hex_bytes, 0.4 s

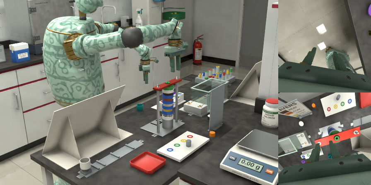R 173 472 1598, 4 100 -4, -73 0 -68, 31. L 27 721 2169, 1 100 0, 14 0 -99, 55. Base. Camera 794, -1 35 94, 100 3 0

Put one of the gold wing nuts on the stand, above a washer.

9DDC4C8537DF8BB9BEB89800800800800800800802800800800
